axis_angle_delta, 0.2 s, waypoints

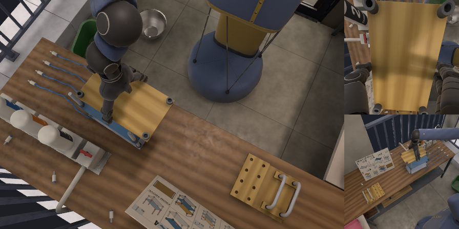R 808 -189 334, 2 0 -100, -100 8 -2, 152, tips 0 -85 178, 15 93 176, -15 93 176. Base. Camera 984 83 1112, -25 -14 -96, -47 88 0

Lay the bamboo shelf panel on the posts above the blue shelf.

position: 0.3 -4.5 -0.7; rotation: -0.85 0.08 -0.53 0.5; gripper: 14.1; thumb: 0.0 2.3 0.5; index: 0.0 -1.4 0.5; middle: 0.0 -1.8 0.6
base: 0.0 0.0 0.0
